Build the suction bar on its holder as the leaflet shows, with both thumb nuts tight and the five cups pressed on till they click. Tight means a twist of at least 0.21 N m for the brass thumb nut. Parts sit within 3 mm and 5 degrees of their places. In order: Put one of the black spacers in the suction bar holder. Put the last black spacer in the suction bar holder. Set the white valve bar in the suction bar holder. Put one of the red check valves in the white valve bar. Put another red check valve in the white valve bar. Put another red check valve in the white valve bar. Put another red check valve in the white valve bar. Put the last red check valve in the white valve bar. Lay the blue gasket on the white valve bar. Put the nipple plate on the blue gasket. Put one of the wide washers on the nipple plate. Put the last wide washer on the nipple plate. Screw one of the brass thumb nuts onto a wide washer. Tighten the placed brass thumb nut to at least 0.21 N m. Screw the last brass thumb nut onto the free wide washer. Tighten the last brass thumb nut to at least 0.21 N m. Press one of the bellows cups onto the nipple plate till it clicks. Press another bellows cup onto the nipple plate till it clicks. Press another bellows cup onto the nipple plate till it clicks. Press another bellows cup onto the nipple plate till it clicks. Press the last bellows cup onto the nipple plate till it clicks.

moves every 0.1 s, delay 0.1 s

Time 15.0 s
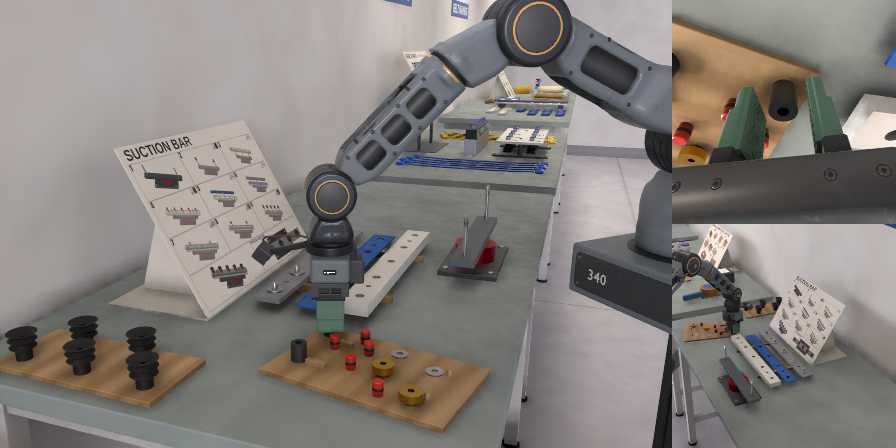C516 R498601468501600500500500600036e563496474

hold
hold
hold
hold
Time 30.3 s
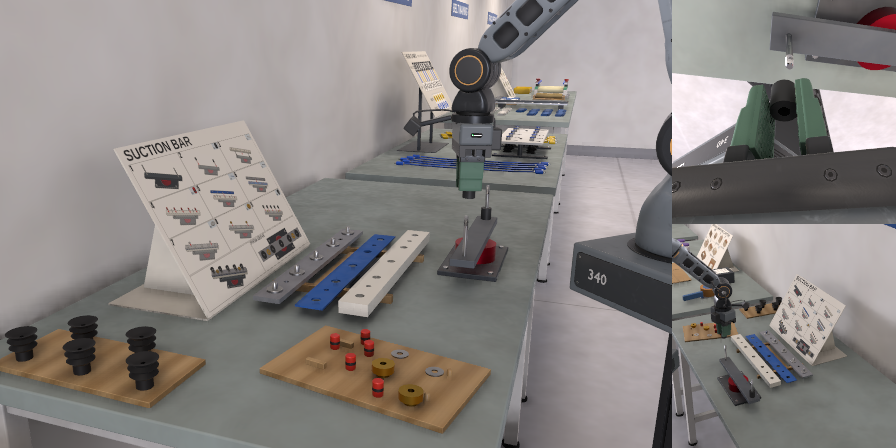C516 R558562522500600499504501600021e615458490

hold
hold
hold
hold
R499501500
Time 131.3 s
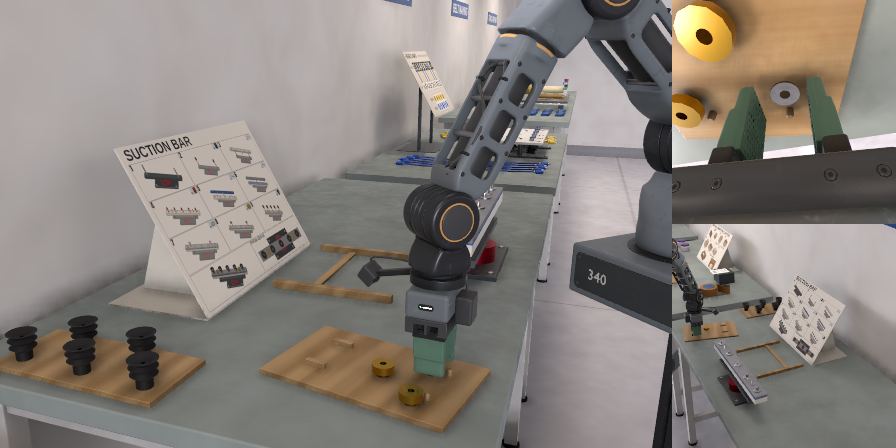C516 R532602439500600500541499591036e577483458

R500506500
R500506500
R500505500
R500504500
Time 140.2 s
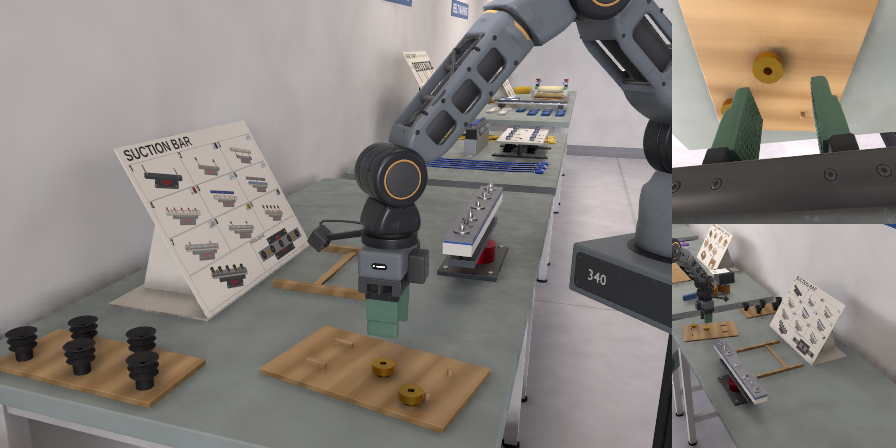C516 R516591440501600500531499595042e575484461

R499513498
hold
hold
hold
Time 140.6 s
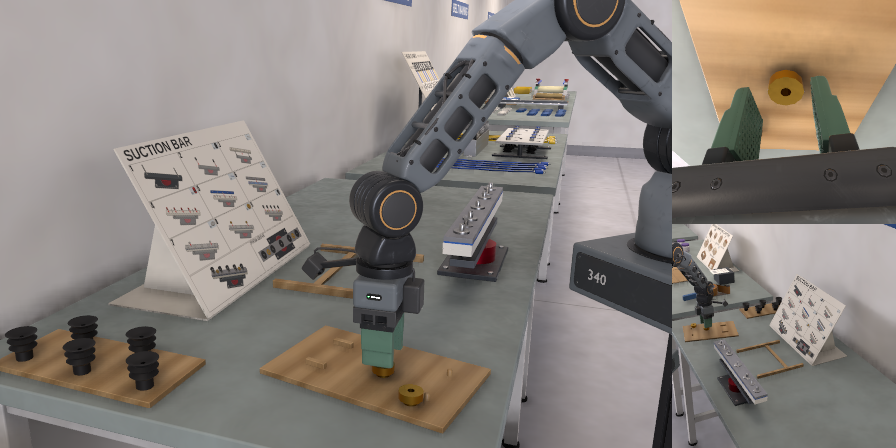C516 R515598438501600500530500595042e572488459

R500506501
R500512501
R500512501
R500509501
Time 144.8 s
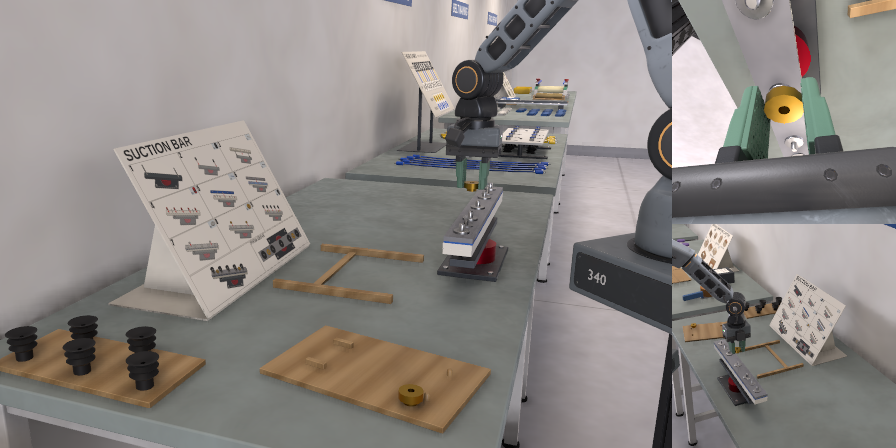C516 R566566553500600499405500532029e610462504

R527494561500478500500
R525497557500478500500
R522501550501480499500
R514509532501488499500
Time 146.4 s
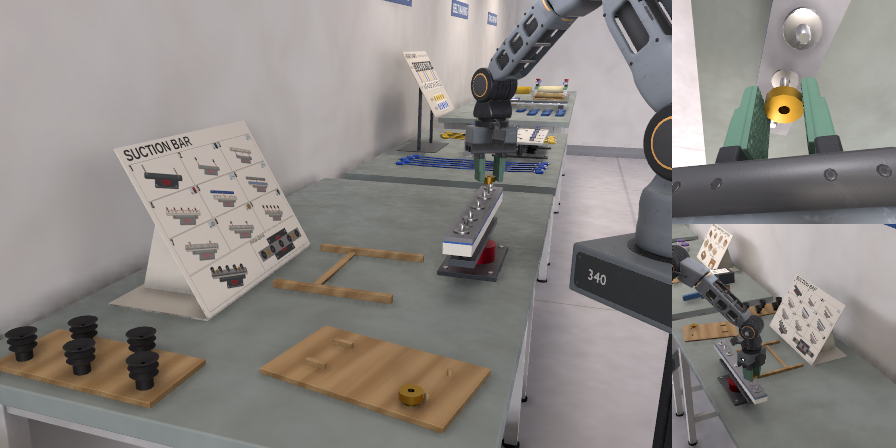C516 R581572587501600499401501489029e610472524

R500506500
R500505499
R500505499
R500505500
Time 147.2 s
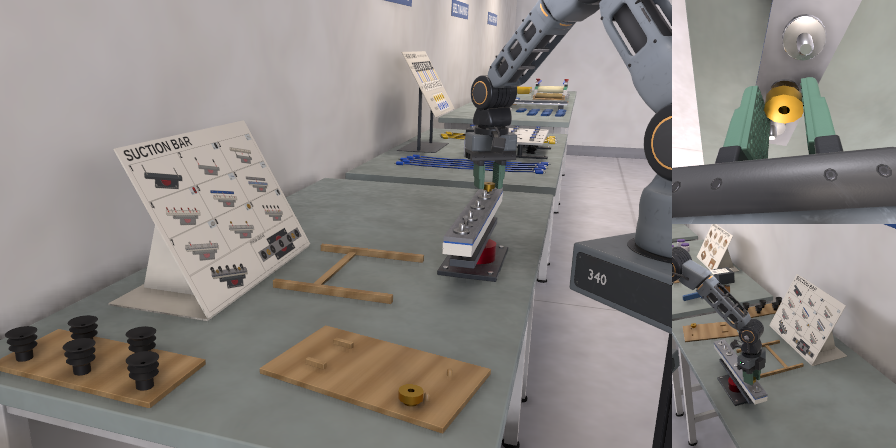C516 R581575587501600499401501489029e610473526

hold
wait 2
R500500500500522500500
R499500500500545500500
R499500500500554500500
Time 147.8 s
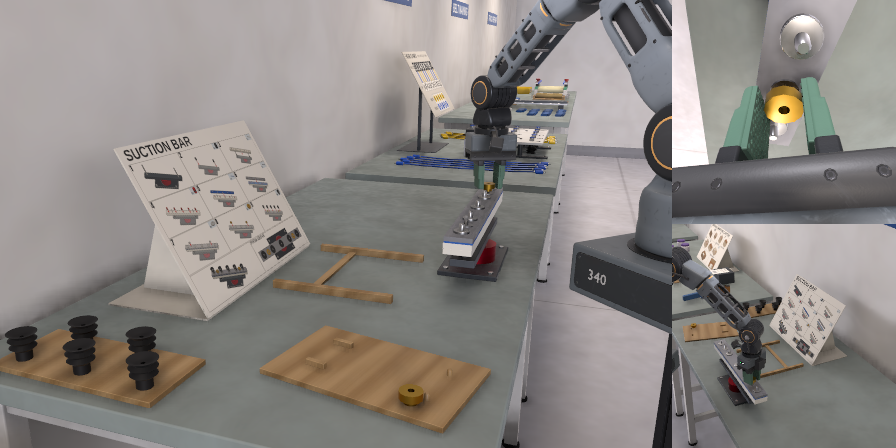C516 R581575587501600499400501501029e610473526

R499500500500554500500
R500500500500554500500
R500500501500554500500
R500500501500554500500
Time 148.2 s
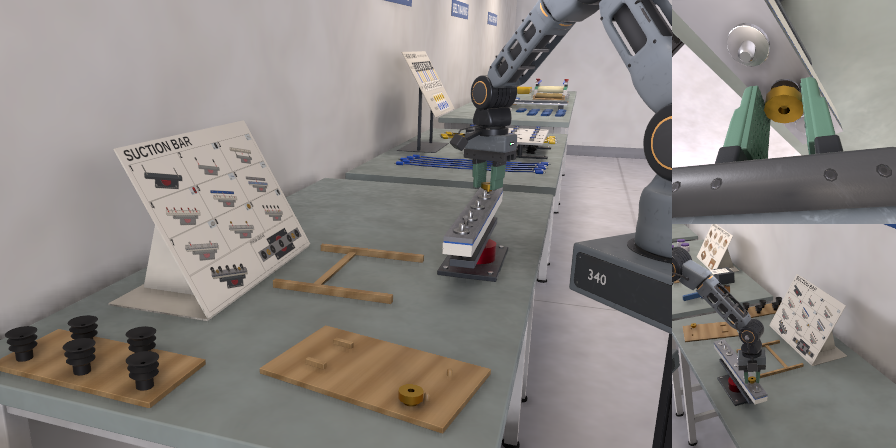C516 R581575587500600499440501580029e610473526

R500500501500554500500
R500500500500554499500
R500500500500554499500
R500500500500554500500
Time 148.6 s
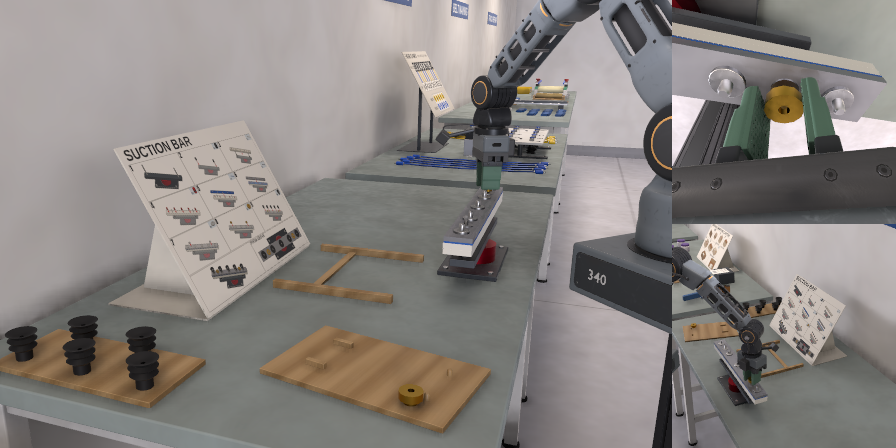C516 R581575587500600499506501600029e610473526

R500500500500553500500
R500500500500553500500
R500500500500553500500
R500500500500554500500
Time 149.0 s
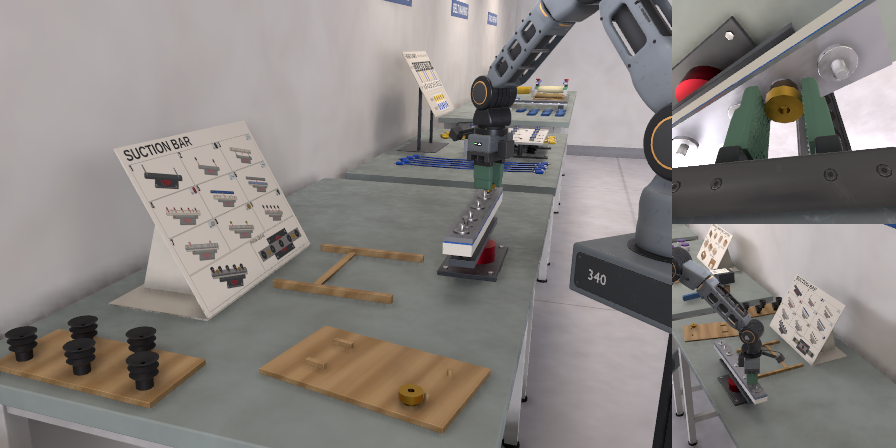C516 R581575587500600499576500565029e610473526

R500500500500554500500
R500500500500555500500
R500500500500554500500
R500500500500554500500
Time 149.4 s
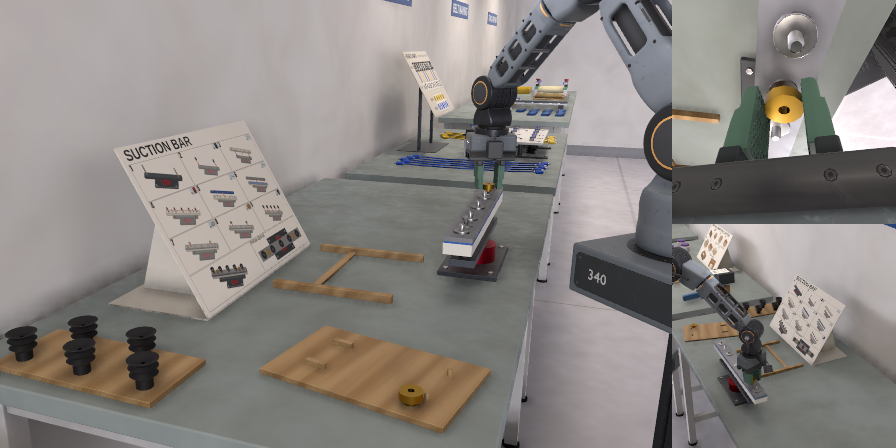C516 R581575587500600499599500490029e610473526

R500500500500554500500
R500500500500554499500
R500500500500554499500
R500500500500554500500
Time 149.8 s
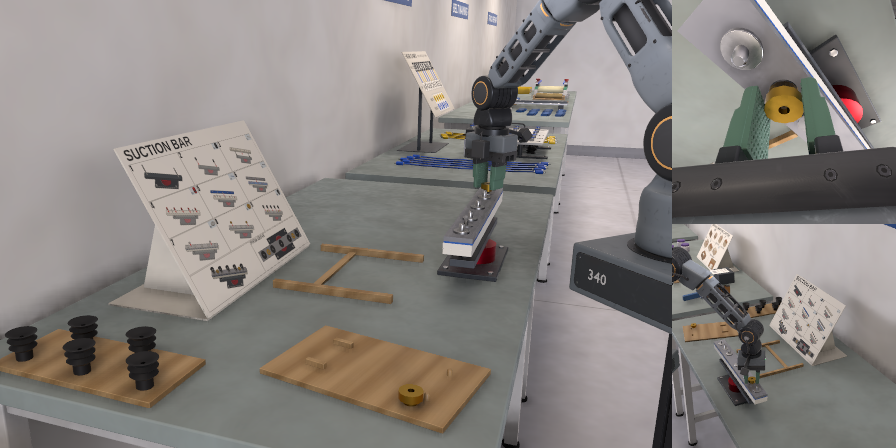C516 R581575587500600500561500421029e610473526

R500500500500554500500
R500500500500553500500
R500500500500554500514
R499500500500554500509
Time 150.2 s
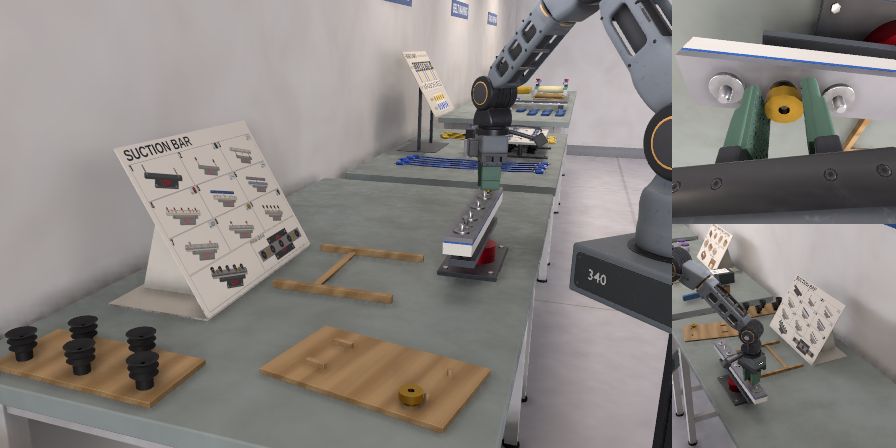C516 R581575587500600500485500401029e610473526

R499500500500551500500
R500500500500531500500
R500500500500511500500
hold
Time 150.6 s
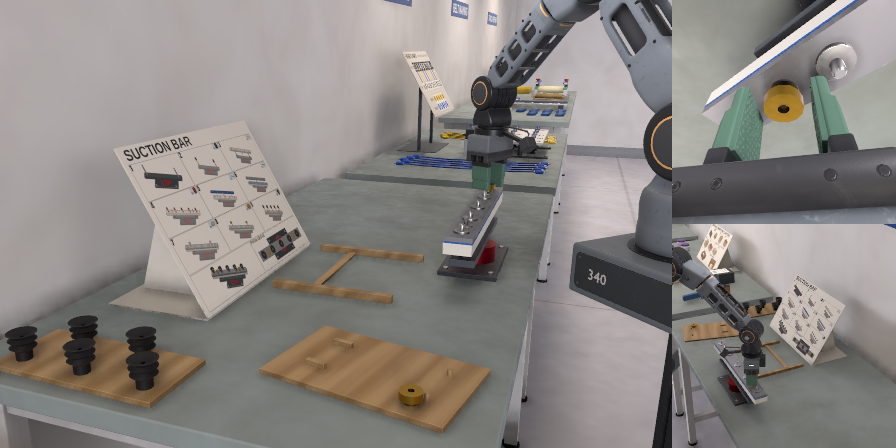C516 R581575587500600500427500432043e610473526

hold
hold
hold
R500500499500477500500
R500500500500455500500
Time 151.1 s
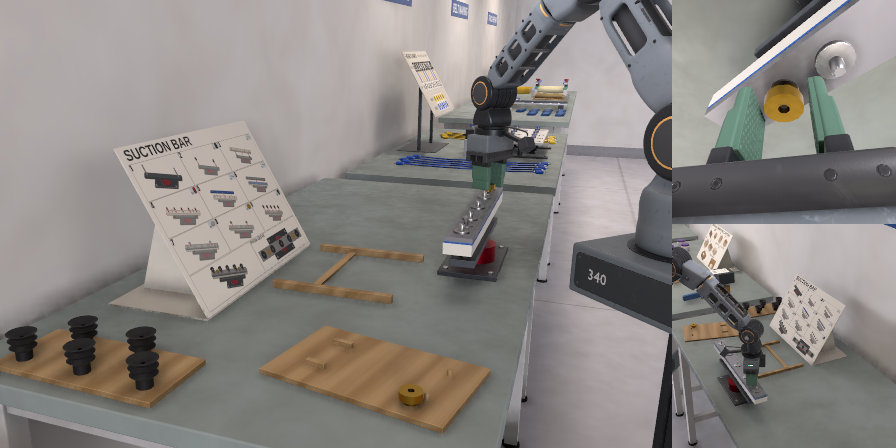C516 R581575587500600500426500433038e610473526

R500500500500447500500
R500500500500446500500
R500500500500445500500
R500500500500446500500
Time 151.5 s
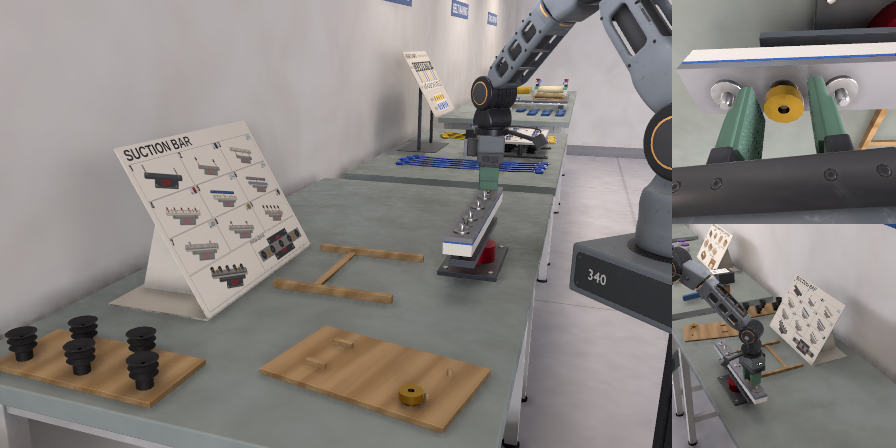C516 R581575587500600500490500401038e610473526

R500500500500445500500
R500500500500445500500
R500500500500445500500
R500500500500446500500
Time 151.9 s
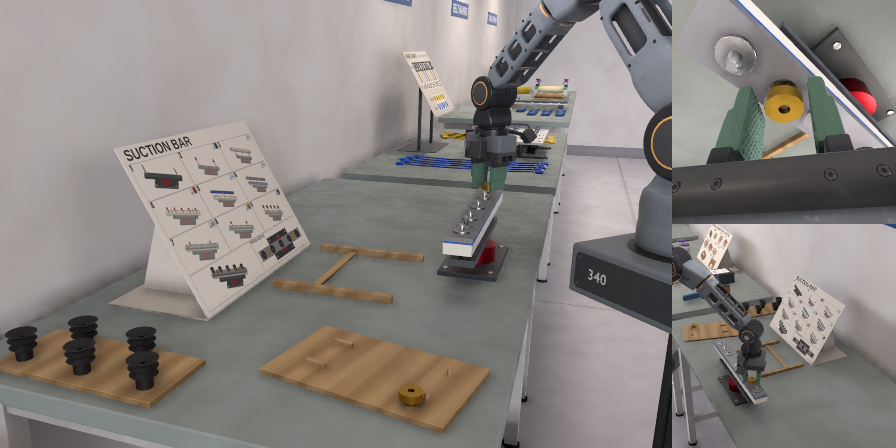C516 R581575587500600500566500425038e610473526

R500500500500446500500
R500500500500446500500
R500500500500445499500
R500500500500445499500
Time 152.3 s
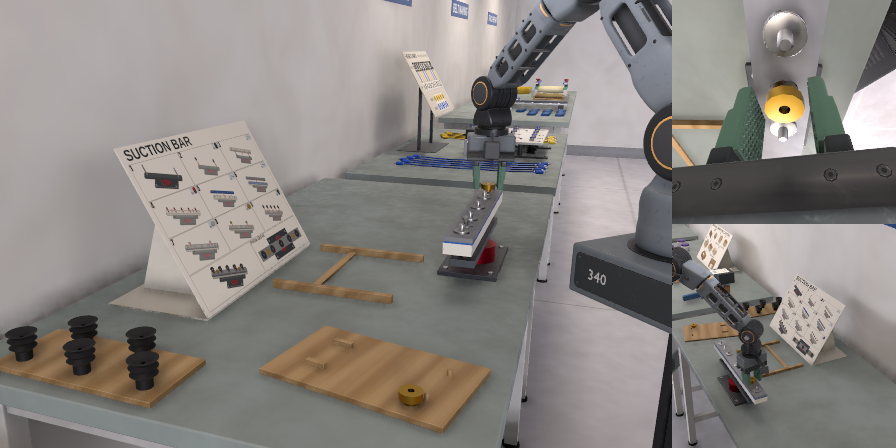C516 R581575587500600500600500496038e610473526

R500500500499446500500
R500500500499446500500
R500500500500445500500
R500500500500446500500
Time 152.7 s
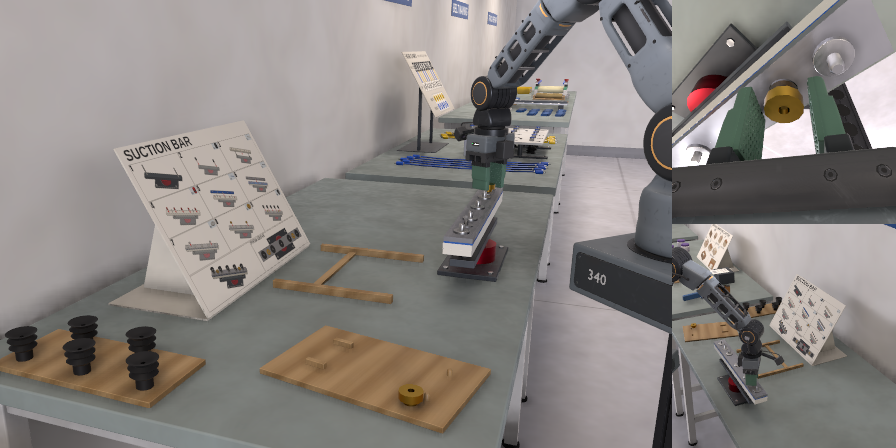C516 R581575587501600499571500570038e610474526

R500500500500446500500
R500500500500446500500
R500500500500445500500
R500499500500446500500
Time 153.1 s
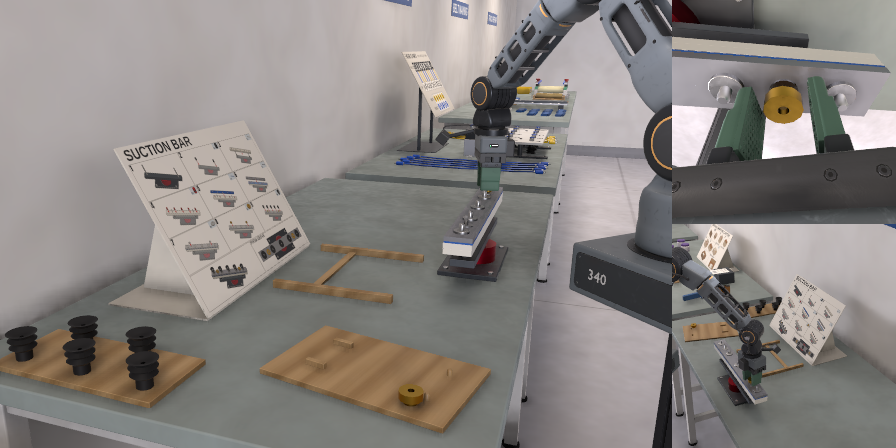C516 R581576587501600500498500600038e610474526

R500500500500446500500
R500500500500445500500
R500500500500446500500
R500500500500445500484
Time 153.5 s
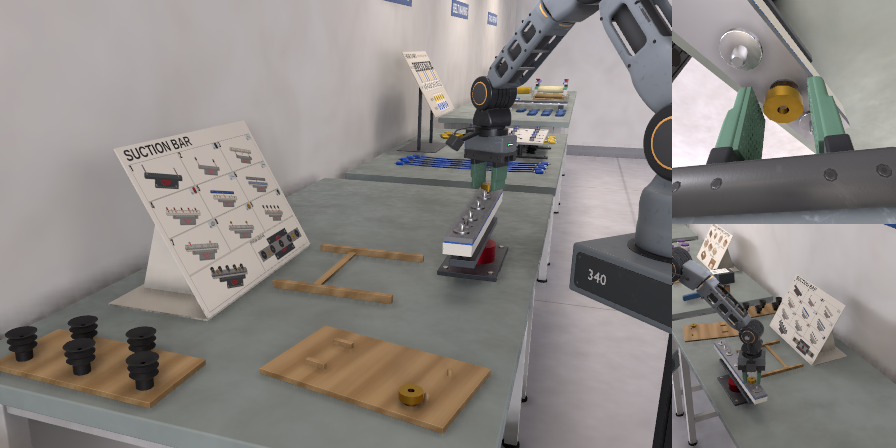C516 R581575587501600500426501567038e610474526

R500500500500445500500
R500500499500449500500
R500500499500469500500
R500499500500488500500
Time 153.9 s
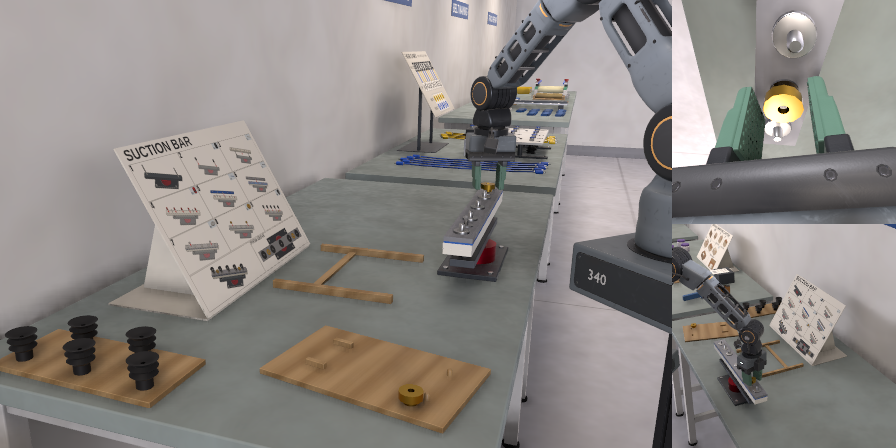C516 R581576587501600500400501494035e610473526

hold
hold
hold
R500500500500501500490
hold
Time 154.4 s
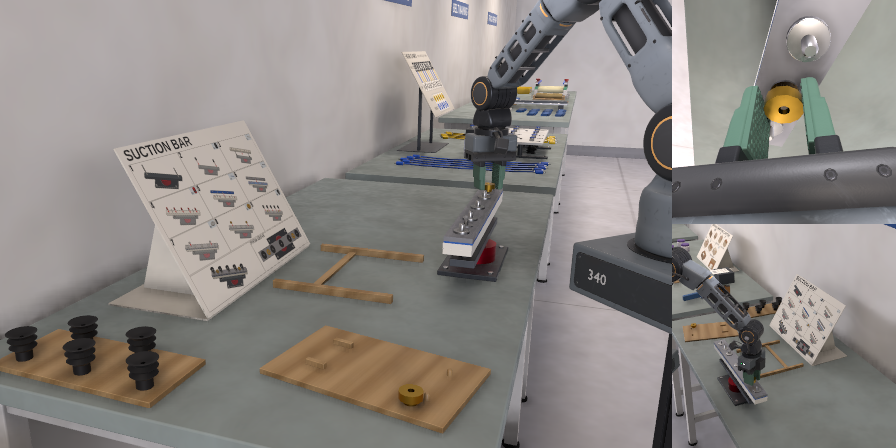C516 R581576587501600500401501484029e610473526

hold
R500500500500522500500
R500500500500545500500
R500500500500554500500
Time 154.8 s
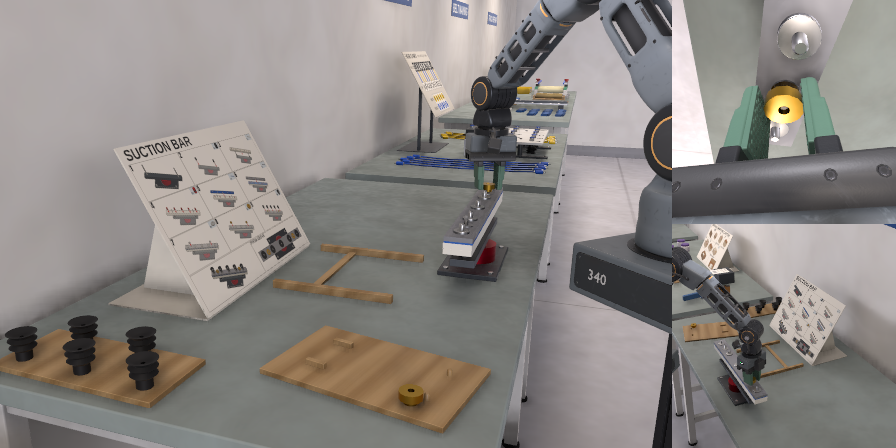C516 R581576587501600500400501507029e610473526

R500500500500554500500
R500500500500555500500
R500500500500554500500
R500500500500555500500
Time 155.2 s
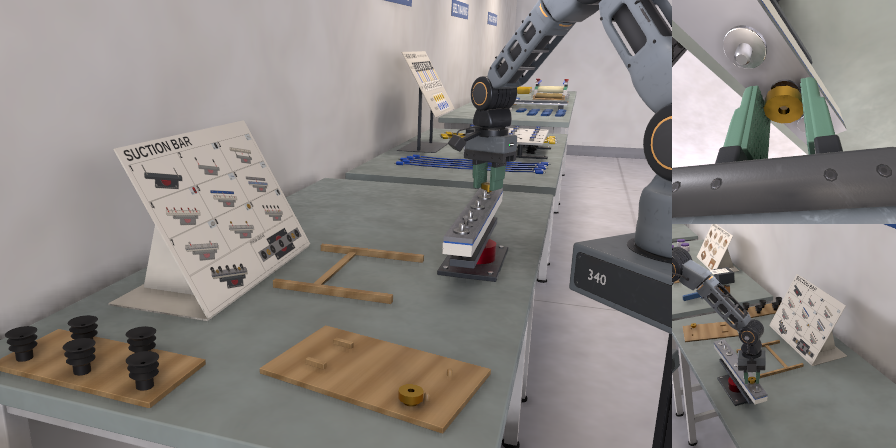C516 R581576587501600500436501577029e610473526

R500500500500554500500
R500500500500555500500
R500500500500554500500
R500500500500554500500
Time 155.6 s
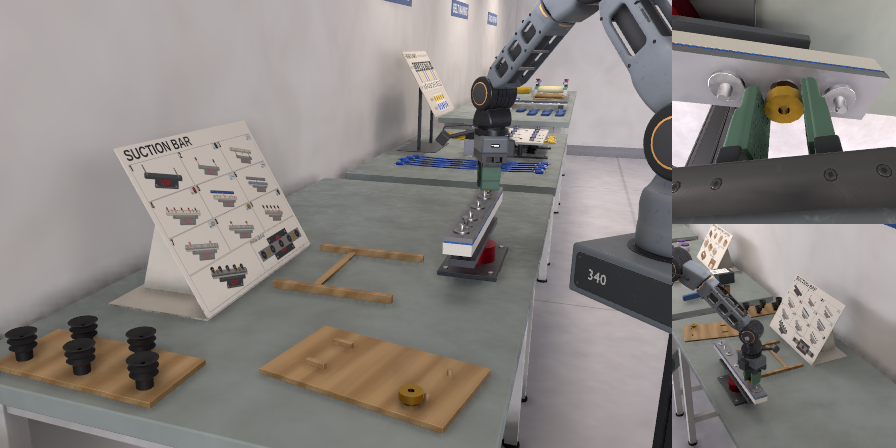C516 R581576587500600499512501599029e610474526

R500500500500555500500
R500500500500555500500
R500500500500555500500
R500500500500555500500
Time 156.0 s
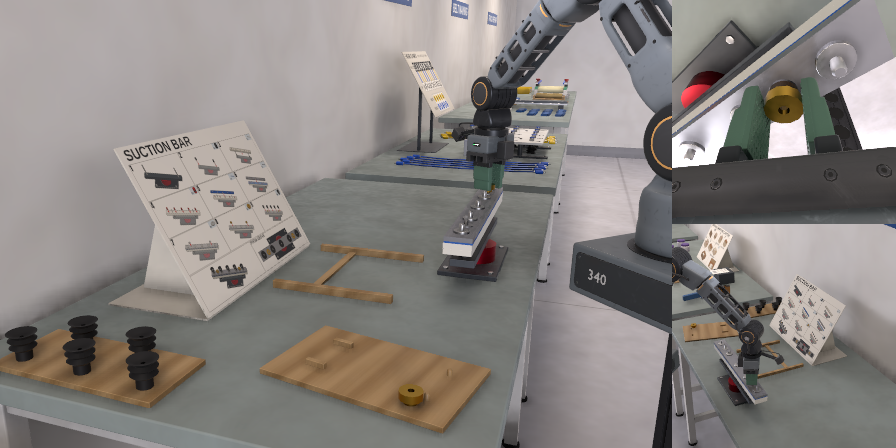C516 R581576587500600499581500559029e610474526

R500500500500555499500
R500500500500554499500
R500500500500554500500
R500500500501555500500
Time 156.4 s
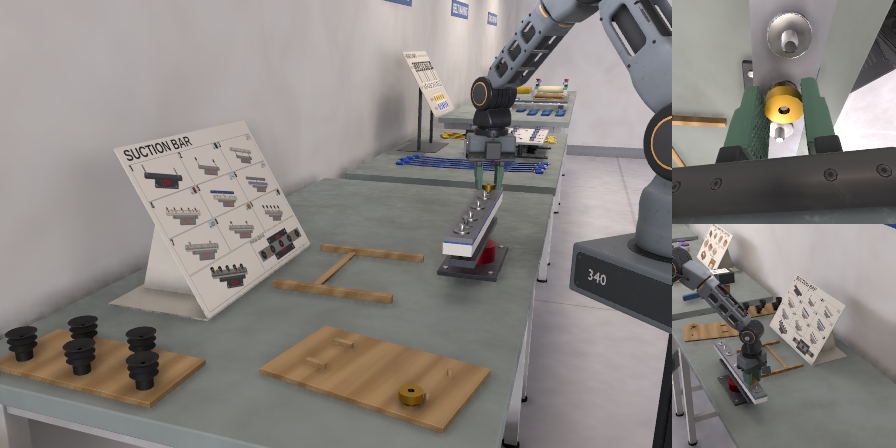C516 R581576587501600499598499481029e610474526

R500500500501555500500
R500500500500554500500
R500500500500554500500
R500500500500555500500
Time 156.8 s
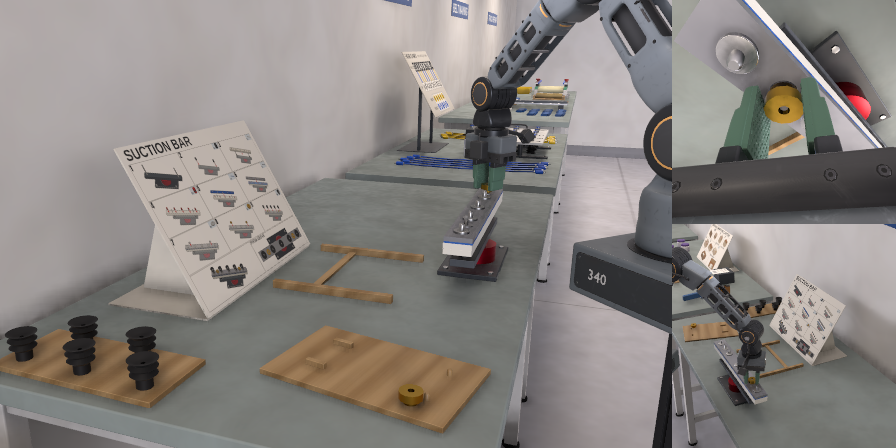C516 R581576587501600500554499416028e610474526

R500500500500554500500
R500500500500555500500
R500500500500555500515
R500500500500555500510
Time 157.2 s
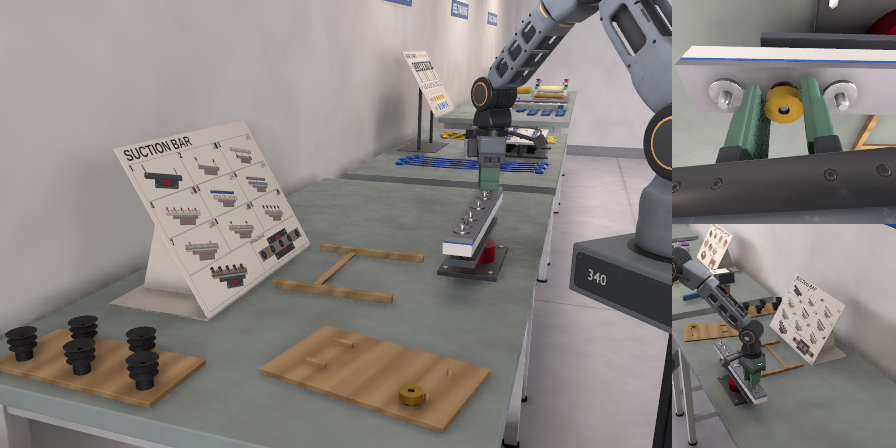C516 R581576587501600499475500403028e610474526

R500500500500551500500
R500500500500532500500
R500500500500511500500
hold
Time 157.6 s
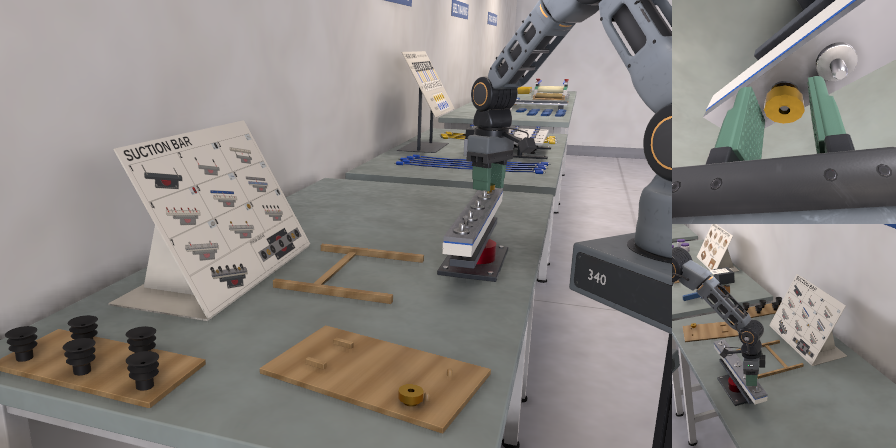C516 R581576587500600499426500433038e610474526

hold
hold
hold
R500499500500477500500
R500499500500455500500
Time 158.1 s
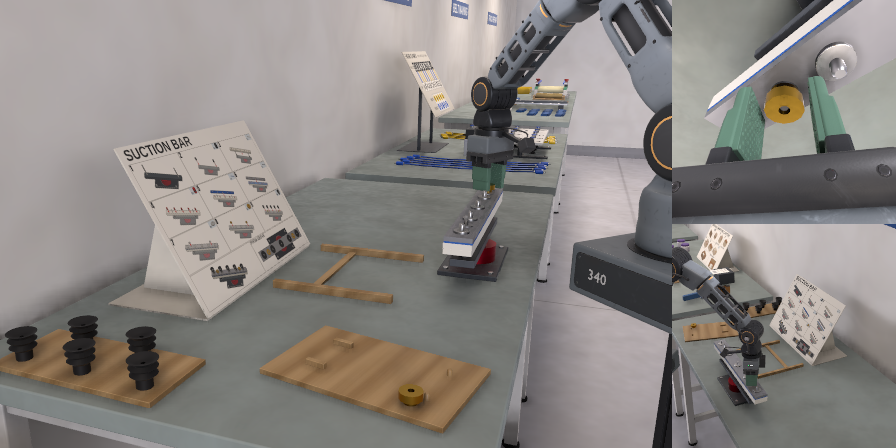C516 R581576587500600499428500431038e610474526

R499500500500446500500
R499500500500445500500
R500500500500445500500
R501500500500446500500
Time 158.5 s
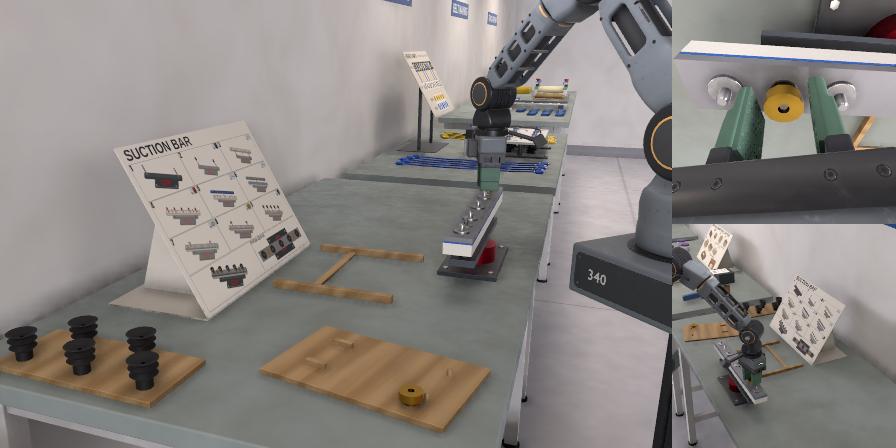C516 R581576587501600500500500400038e610474526

R500500500500446500500
R500500500500446500500
R500500500500445500500
R500500500500445500500
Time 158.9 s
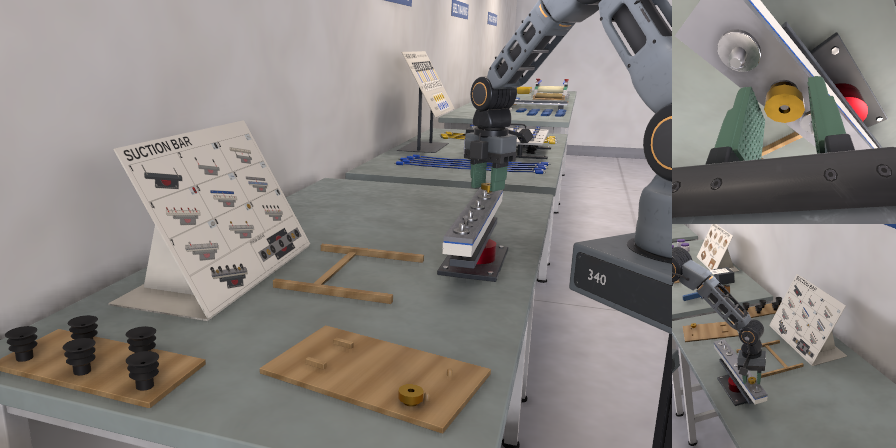C516 R581576587501600500579499439038e610474526

R500500500499446500500
R500500500499446500500
R500500500500446500500
R500500500500445500500
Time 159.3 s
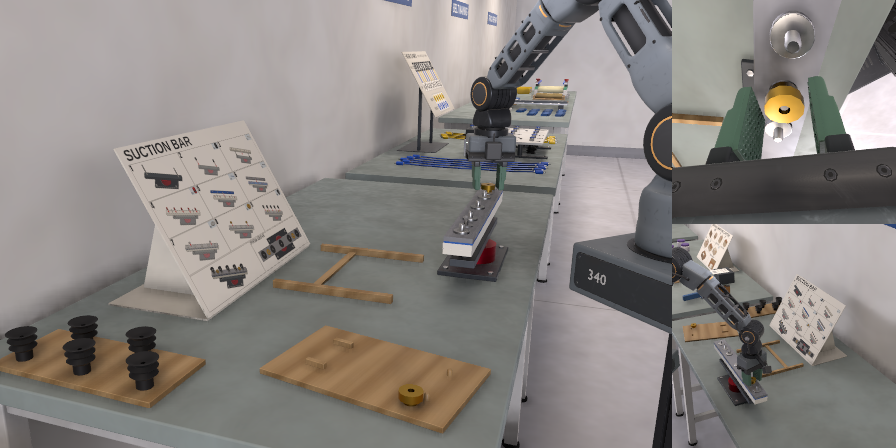C516 R581576587501600500599500516038e610474526

R500500500500445500500
R500500500500445500500
R500500500500445500500
R500500500500446500500
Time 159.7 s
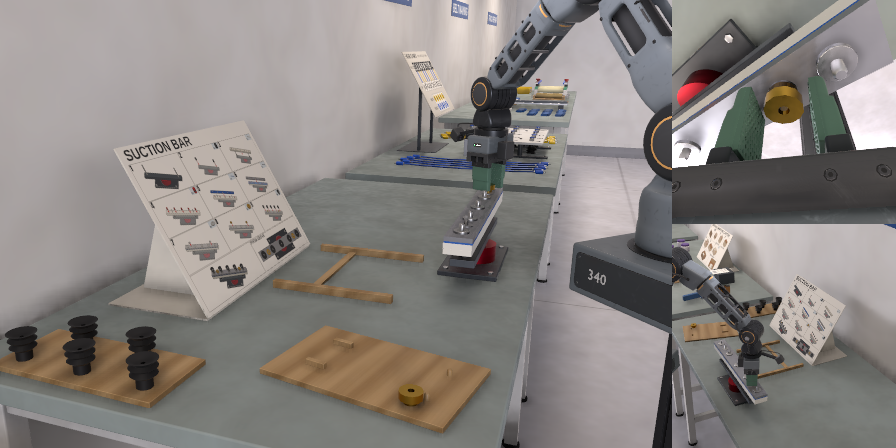C516 R581576587501600500564500577038e610474526

R500500500500446500500
R500500500500446500500
R500499500500446500500
R500499500500445500500
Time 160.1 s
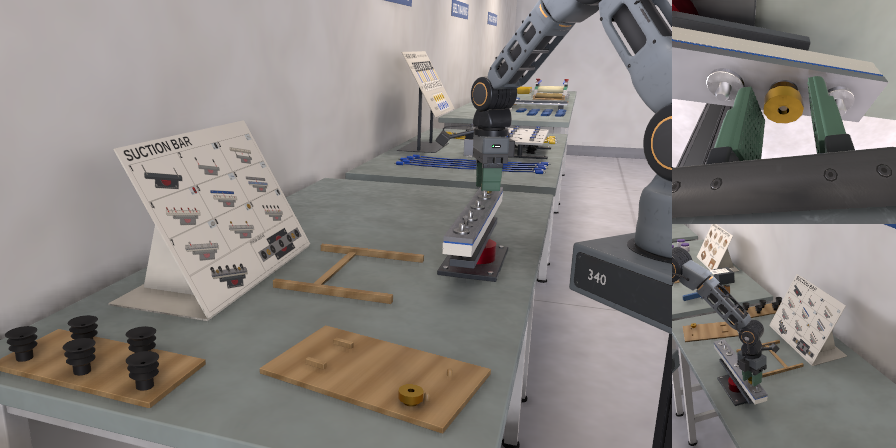C516 R581576587500600500488500599038e610474526

R500500500500446500500
R500500500500446500500
R500500500500446500500
R500500499500445500484
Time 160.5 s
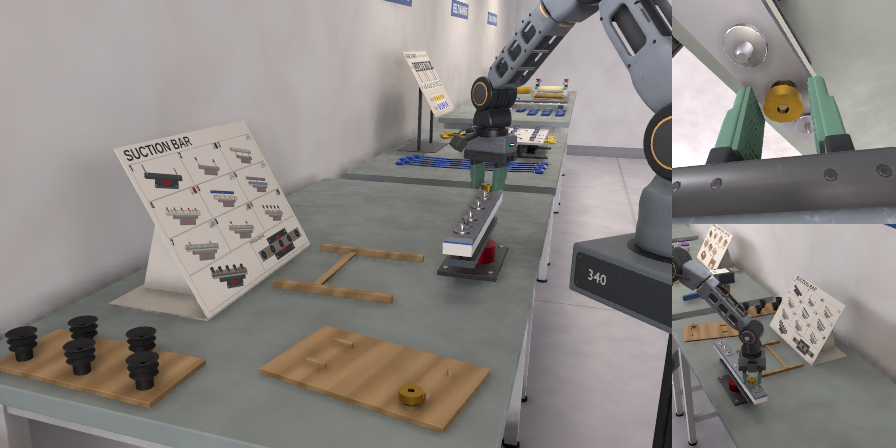C516 R581576587500600500420500559038e610474526

R500500499500445500500
R500500500500449500500
R500500500500468500500
hold
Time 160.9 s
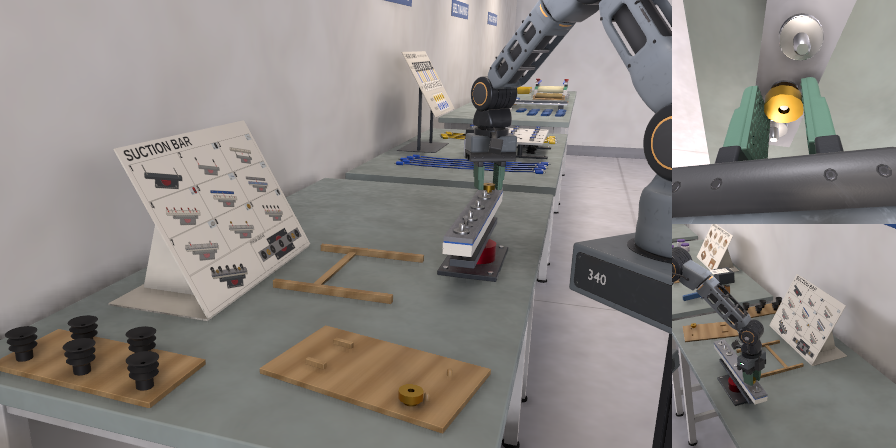C516 R581576587500600500401500488029e610474526

hold
R500500500500500500491
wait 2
R500500500500523500500
R500500500500546500500
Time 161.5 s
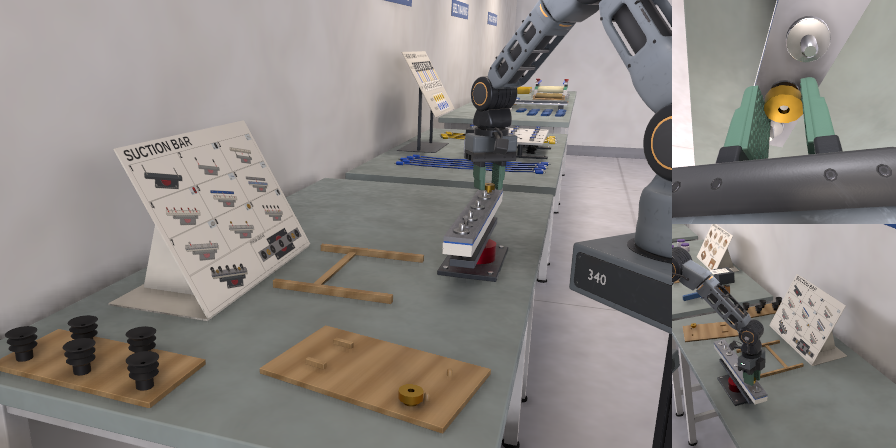C516 R581576587500600500401500487028e610474526

R500500500500554500504
R500500500500554500500
R500500500500555500500
R500500500500555500500
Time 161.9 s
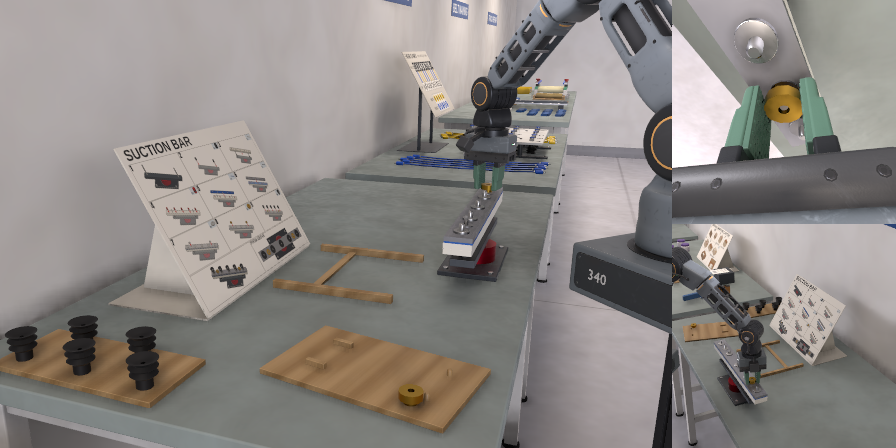C516 R581576587500600500422501562027e610474526

R500500500500555500500
R500500500500554500500
R500500500500554500500
R500500500500554500500
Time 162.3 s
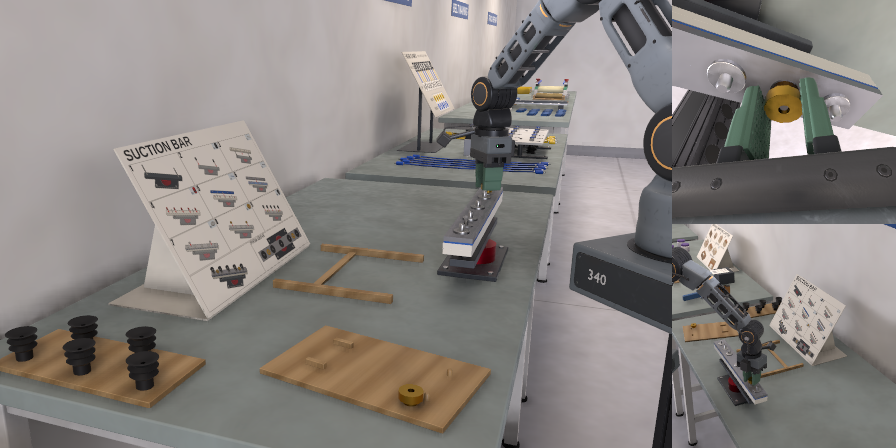C516 R581576587500600500492500600027e610474526

R500500500500555500500
R500500500500555500500
R500500500500554500500
R500500500500554500500
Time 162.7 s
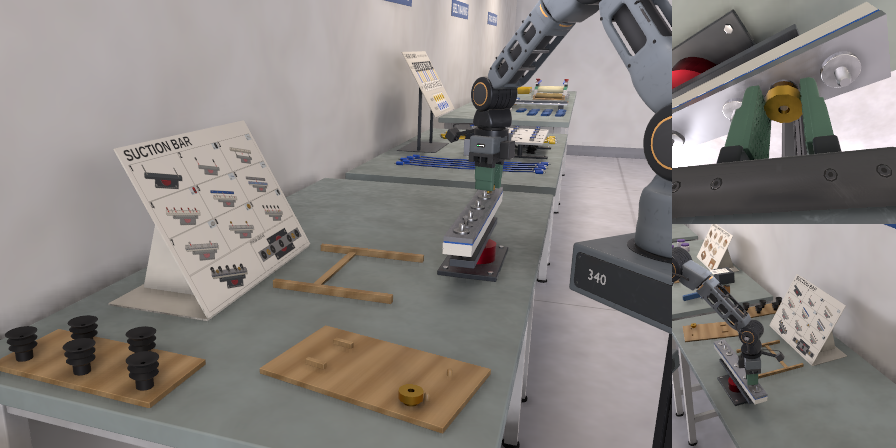C516 R581576587500600500568500574027e610474526

R500500500500554500500
R500500500500555500500
R500500500500555500500
R500500500500555500500
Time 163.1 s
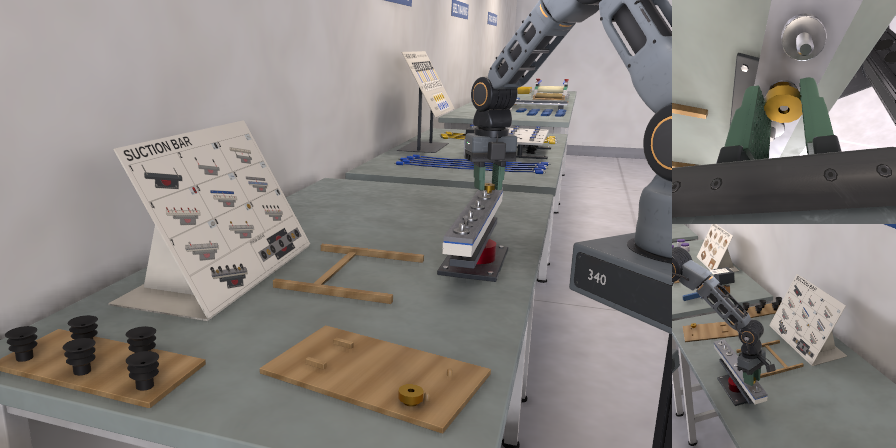C516 R581576587500600500600500501027e610474526

R500500500500554500500
R500500500500554500500
R500500500500555500500
R500500500500554500500
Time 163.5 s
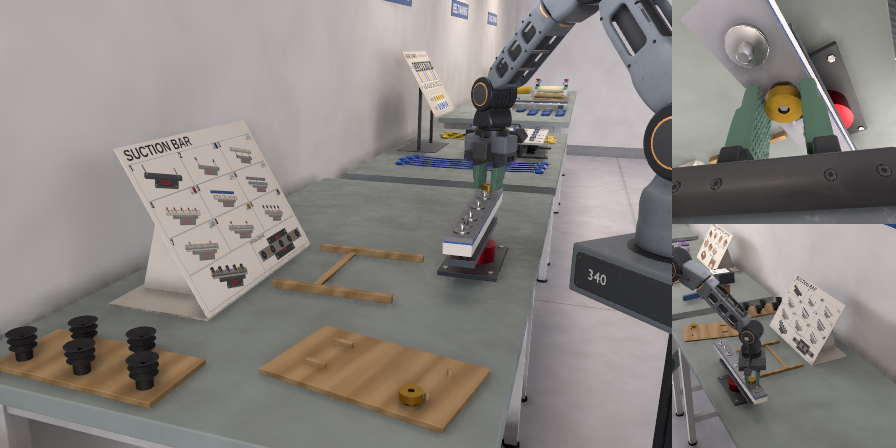C516 R581576587500600500570500428027e610474526

R500500500500555500500
R500500500500554500500
R500500500500554500500
R500500500500555500515
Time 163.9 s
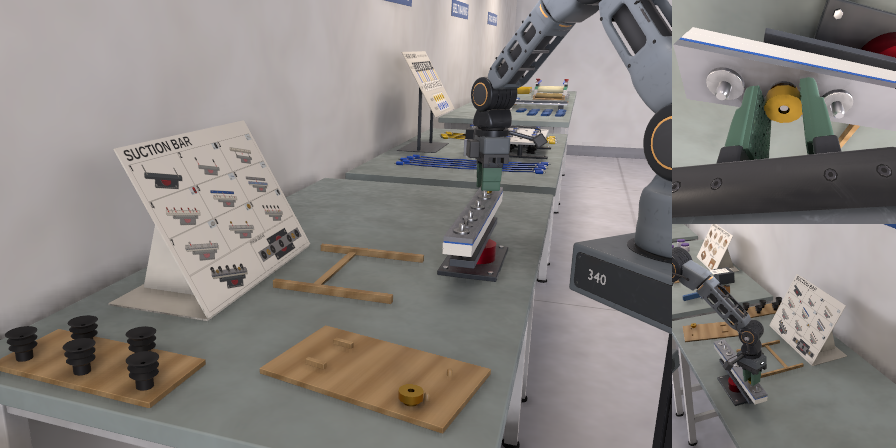C516 R581576587500600500495500400027e610474526

R500500500500555500511
R500500500500551500500
R500500500500532500500
R500500500500512500500
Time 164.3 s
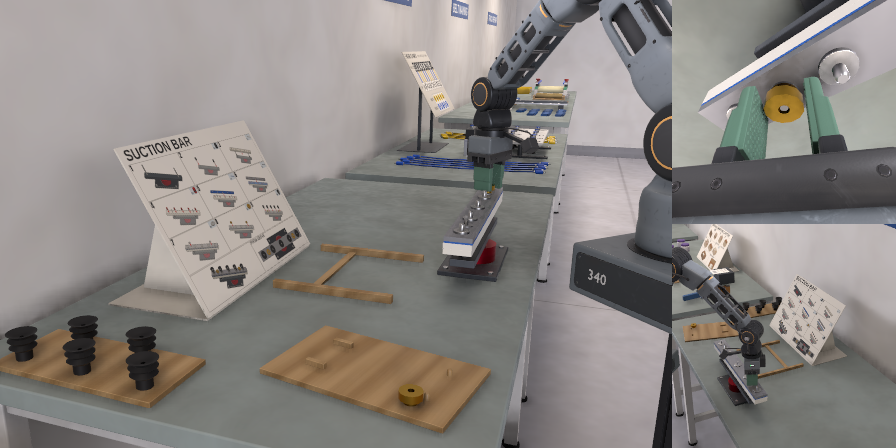C516 R581576587500600500428500431037e610474526

hold
hold
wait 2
R500500500500477500500
R500500500500454500500
